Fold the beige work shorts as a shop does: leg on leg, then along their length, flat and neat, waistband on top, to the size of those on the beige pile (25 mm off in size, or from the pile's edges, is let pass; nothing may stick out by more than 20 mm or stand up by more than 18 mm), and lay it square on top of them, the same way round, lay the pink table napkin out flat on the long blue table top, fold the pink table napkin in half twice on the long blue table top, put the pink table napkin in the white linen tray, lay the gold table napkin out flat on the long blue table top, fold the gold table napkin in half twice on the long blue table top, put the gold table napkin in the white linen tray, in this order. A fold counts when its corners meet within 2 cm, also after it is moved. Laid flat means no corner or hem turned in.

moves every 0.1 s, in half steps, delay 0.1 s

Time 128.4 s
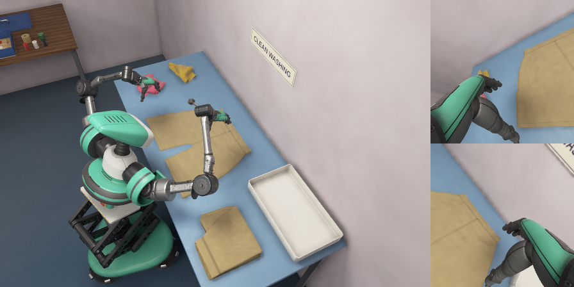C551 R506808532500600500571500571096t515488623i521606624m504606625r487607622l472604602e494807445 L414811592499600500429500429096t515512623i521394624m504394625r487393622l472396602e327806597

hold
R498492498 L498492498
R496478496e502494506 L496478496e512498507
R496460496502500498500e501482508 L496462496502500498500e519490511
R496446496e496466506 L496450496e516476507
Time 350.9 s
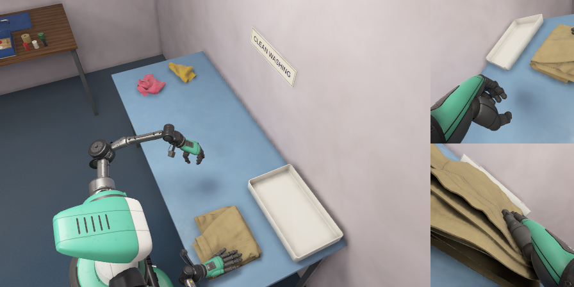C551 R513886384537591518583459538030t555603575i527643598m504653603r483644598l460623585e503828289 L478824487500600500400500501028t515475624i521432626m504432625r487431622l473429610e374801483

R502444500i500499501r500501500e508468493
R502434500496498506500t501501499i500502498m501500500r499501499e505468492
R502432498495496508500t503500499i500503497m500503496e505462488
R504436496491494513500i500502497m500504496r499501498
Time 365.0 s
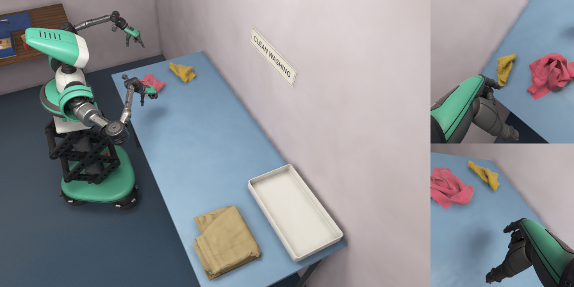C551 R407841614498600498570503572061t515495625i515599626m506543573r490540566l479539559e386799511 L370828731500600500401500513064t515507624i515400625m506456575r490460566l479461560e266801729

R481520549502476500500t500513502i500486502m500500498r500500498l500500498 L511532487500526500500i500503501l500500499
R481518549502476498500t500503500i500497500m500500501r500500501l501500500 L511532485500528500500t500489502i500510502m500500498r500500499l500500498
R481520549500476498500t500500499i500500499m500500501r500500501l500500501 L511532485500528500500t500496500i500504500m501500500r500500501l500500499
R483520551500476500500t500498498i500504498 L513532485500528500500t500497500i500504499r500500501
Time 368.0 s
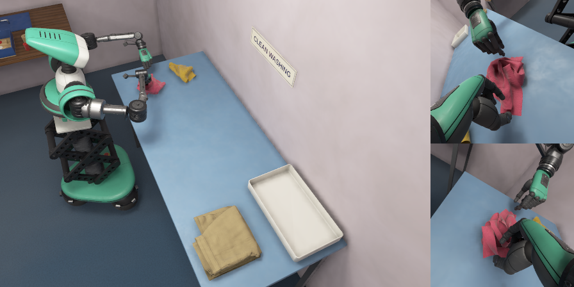C551 R388863667500600500488500599016t515525624i515568625m506543574r490540566l479539560e402811560 L384863716500600500458500591016t515475624i516431626m506456574r490460567l479461559e295817728

R488496501506510498500 L498500498500508500500
R484496501510514497500 L498500496500510500500
R478496501514516497500 L498500494500512500500
R476496502514518497500 L498500494500512500500
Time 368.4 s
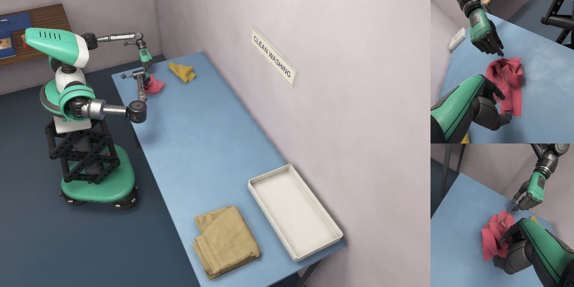C551 R387862668501600504493496600016t515525624i515568625m506543574r490540566l479539560e402811558 L383863715500600500462500592016t515475624i516431626m506456574r490460567l479461559e296818728

R476496502514520497500e499508490 L498502494500514498500
R478496503516520497500 L498502494500514500500
R478496503516520497500 L498504494498514500500
R478496501516520497500 L498502494498514500500t500501500
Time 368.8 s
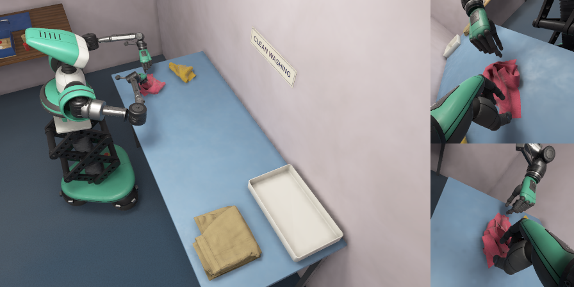C551 R382861668505599513507486599016t515525624i515568625m506543574r490540566l479539560e402813556 L383863714500600500471500596016t515475624i516431626m506456574r490460567l479461559e298818728

R480498501514518497500 L498504494500514500500
R482498503514518497500 L498502496500514500500i500499500
R482498503516520497500 L498504496500514500500
R484498503516520497500 L500504496500514500500
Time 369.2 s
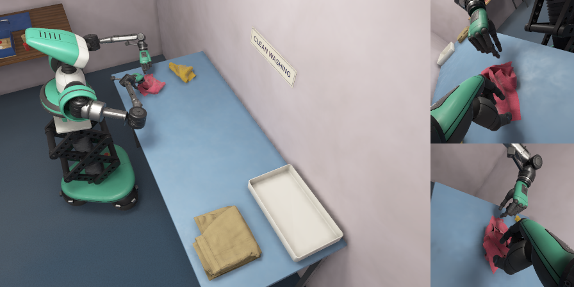C551 R378861670510597524521474594016t515525624i515568625m506543574r490540566l479539560e400820556 L382864713500600499482501598017t515476624i516431626m506456574r490460567l479461559e300819727

R486500503516520497500 L500504496500514500500
R488500503514520497500 L498502498500514500500
R490500501514520497500 L498502498500514500500
R490500501516518495500 L500504498500512500500
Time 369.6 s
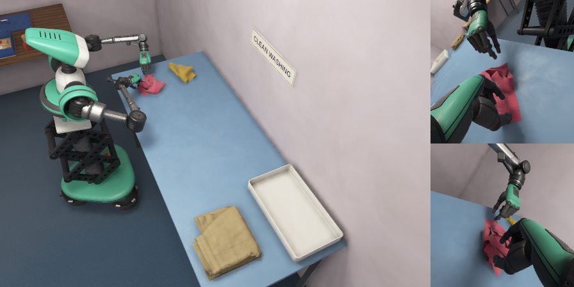C551 R375861670516593533534463587016t515525624i515568625m506543574r490540566l479539560e398828557 L382865712500600499492501600018t515476624i516430626m506456574r490460567l479461559e302820726

R490502503514516495500 L500510498500512500500
R494506506512514497500e489522515 L500514498500510500500
R499516510506510500500 L498524500500506500500
R505526512502504500500 L500532500
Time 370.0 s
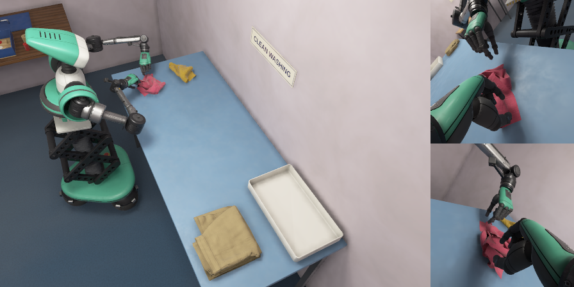C551 R374861671523589540543454578016t515525624i515568625m506543574r490540566l479539560e395834559 L382867712500600499501501600018t515476624i516430626m506456574r490460567l479461559e305820725

R509524509 L500530500
R506518506 L500520498
R504508502 L500508500500500500500
hold
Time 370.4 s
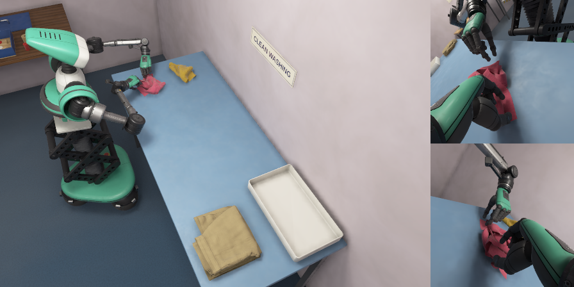C551 R375866673523589540545454577016t515525624i515568625m506543574r490540566l479539560e394836560 L382873712500600499502501600018t515476624i516430626m506456574r490460567l479461559e305823724

hold
R500500500
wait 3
R500500502 L498500500
R500502502 Lt500501500i499499500
R502506504 L500502498
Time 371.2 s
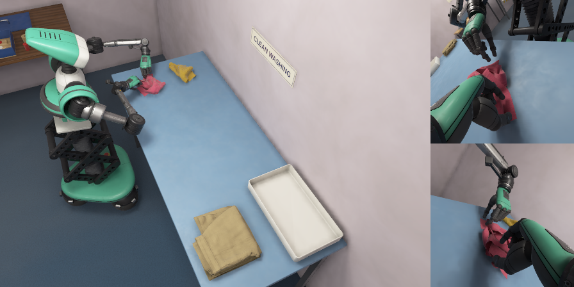C551 R375866674523589540545454577016t515525624i515568625m506543574r490540566l479539560e393836560 L382873712500600499502501600018t515476624i516430626m506456574r490460567l479461559e305823724

R502508504 L500504498
R502510504
R502510504 L498504500
R502512506502500500500 L498504500
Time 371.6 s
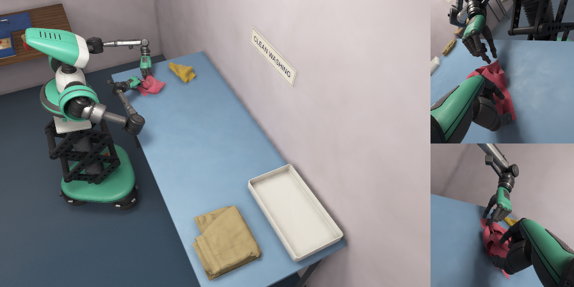C551 R376867674523589540544454577016t515525624i515568625m506543574r490540566l479539560e393837560 L382874712500600498502502600019t515477624i515430626m506456574r490460567l479461559e305823724

R502512506 L498504500
R502510506 L500504500
R502508504 L500504500
R502508504
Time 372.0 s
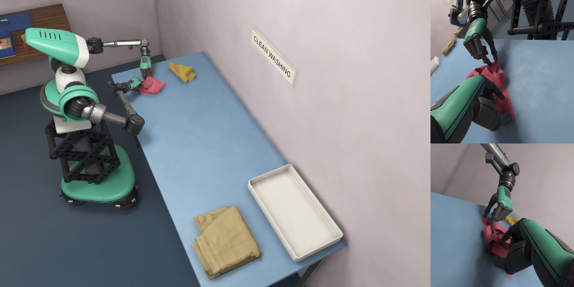C551 R376870676523588541544453576016t515525624i515568625m506543574r490540566l479539560e392838560 L382875712500600499502501600019t515477624i515430626m506456574r490460567l479461559e305823724

Re502496502
R502502500 L500500498
hold
R500500500
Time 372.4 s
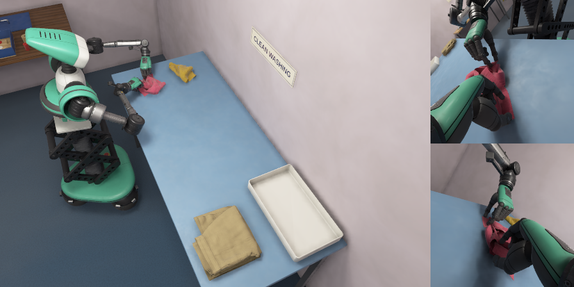C551 R377871676523588541544453576016t515525624i515568625m506543574r490540566l479539560e392838561 L382875712500600498502502600019t515477624i515430626m506456574r490460567l479461559e305823724

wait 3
Rt500502500i500497500
Rt501510498i501490498m500500498r500500498l500500498
Rt501517496i502484495m500500497r500500497
Rt501516496i502485495m500500497l501500497
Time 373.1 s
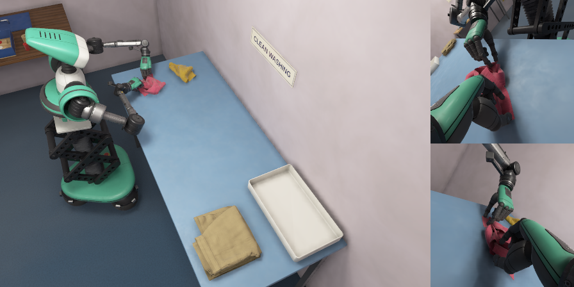C551 R377871676523588541544453576011t515528624i515565625m506543574r490540566l479539559e392838561 L382875712500600498502502600019t515477624i515430626m506456574r490460567l479461559e305823724

Rt501514496i502487496m500500497r500500497
Rt501508497i501493498m500500497r500500497l501501498 L498500500
Rt501514495i502487495m500500497l500500498
Rm500500497r500500497l500500498
Rt502518493i503483493m500500497l500500498
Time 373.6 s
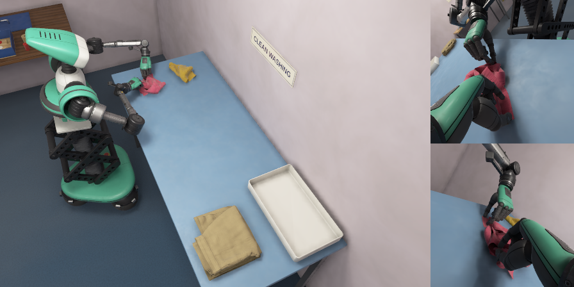C551 R377871676523588541544453576000t516539622i517554622m507544568r490540561l479540555e392838561 L382875712500600498502502600019t515477624i515430626m506456574r490460567l479461559e305823724

Rm500500497r500501497l500501498
Rt503524488i504477488m500500497l500501498
Rt502525488i502476487r500501498l500501498
Rt502526487i502475486m500501498r500501498l500501498
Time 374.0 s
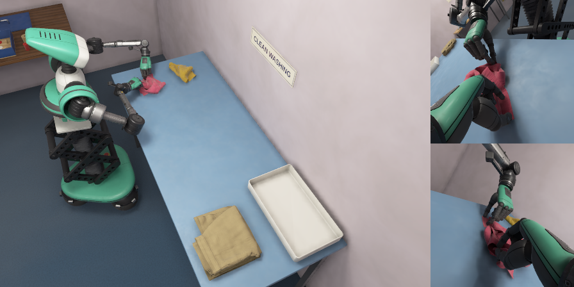C551 R377871676523588541544453576000t517540622i519554623m507544565r490541558l478541553e392838561 L382875712500600498502502600019t515477624i515430626m506456574r490460567l479461559e305823724

Rt503527487i504474486
Rr499501499
Rt504528486r499502499
Rt504528486i505473485
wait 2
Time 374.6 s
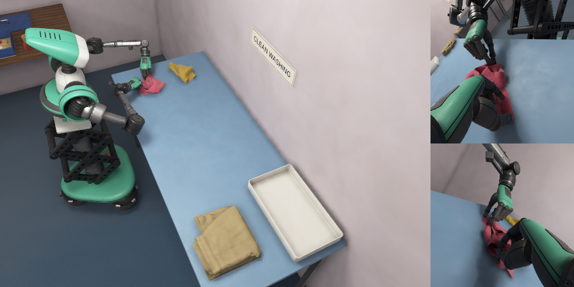C551 R377871676523588541544453576000t515540622i517554623m507545563r490543556l478542551e392838561 L382875712500600498502502600019t515477624i515430626m506456574r490460567l479461559e305823724

hold
L500500500
L500502500
L500504500
L500506500
L500508500
Li500500499
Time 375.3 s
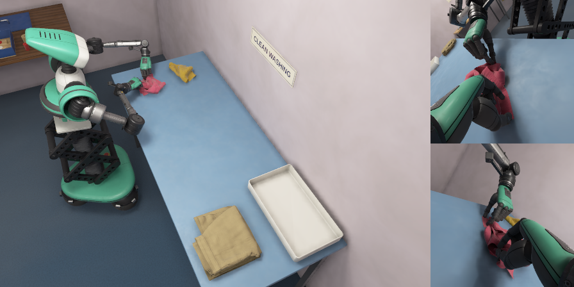C551 R377871676523588541544453576000t515540622i517554623m507545563r490543556l478542551e392838561 L382876712500600498502502600019t515477624i515430626m506456574r490460567l479461559e305824724

L500506500
hold
Lt500501500i500499500
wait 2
Lt500499500r500500499
Lt500493499i500506499m500500499r500500498
Lt501486497i502513497m500500497r500500497l500500498
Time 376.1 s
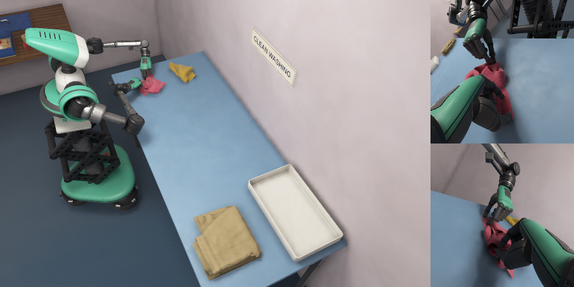C551 R377871676523588541544453576000t515540622i517554623m507545563r490543556l478542551e392838561 L382876712500600499502501600019t515477624i515429625m506456574r490460566l479461559e305824724

Lt501481495i502517495r500500497
Lt502481494i502516495m500500497r500500497l501500497
Lt501490497i501508498m500500497r500500497
L500500498t500499501i500501501m500500497r500500497l501499498
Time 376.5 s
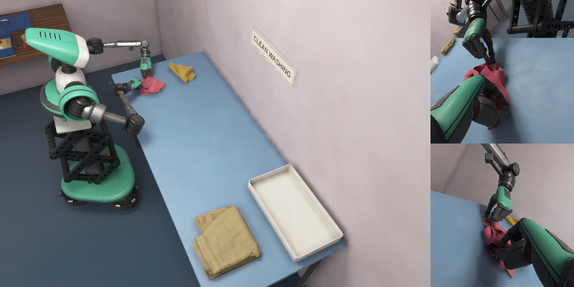C551 R377872676523588541544453576000t515540622i517554623m507545563r490543556l478542551e392838561 L382877712500600499502501600000t516460620i517445621m506456571r490460563l479461557e305824724

L500504500t500501502i500498502m500500497r500500497l500500498
L500506500t499503502i499497502m500500497l500500498
Li499496502m500500497r500499497l500500498
Lt499505502r500499499l500499499
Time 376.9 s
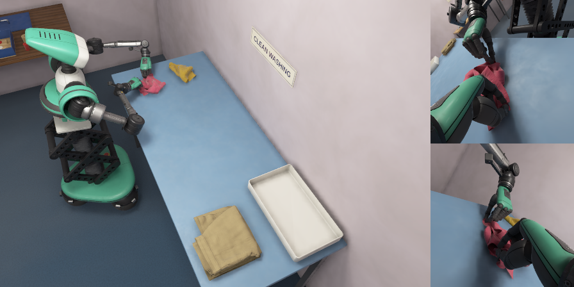C551 R377871676523588541544453576000t515540622i517554623m507545563r490543556l478542551e392838561 L382876712500600498502502600000t516460621i517444623m506456567r490460560l479461554e305824724

Li499495502m500500501r500498500l500499500
Lt499506502r500499501
L498506500t499508502i499493502m500500502r500500503l500500503
Lt499511502i499491502m500499504r499500504l500501503
L500506502t499510502m500499504r500500504
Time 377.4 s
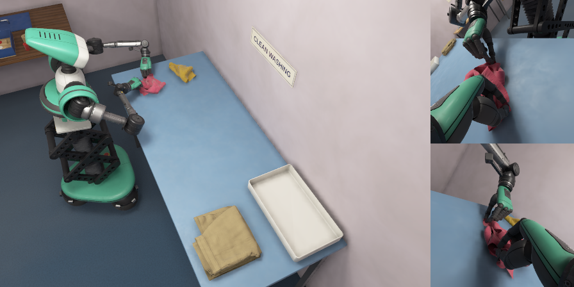C551 R377871676523588541544453576000t515540622i517554623m507545563r490543556l478542551e392838561 L382876712501600498502502600000t516462622i516443624m506456567r490459560l479460554e305824724

L500506502t499510502i498492502r500499503l500500502
Lt499509502i498493502m500500502r500500502l500500502
Lt499507502i498495502m500500502r500500502
L498506500i499496501r500501501l500500502
